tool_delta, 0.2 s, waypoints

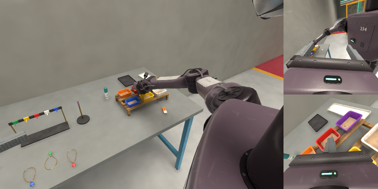R -12 629 962, -9 54 84, 97 25 -6, 0. L -163 228 125, 73 7 68, 64 28 -71, 110. Base. Camera 730, 0 58 81, 100 0 0

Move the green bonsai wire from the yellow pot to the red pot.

R501500500500500500516 L500500500500500500500 B500500500
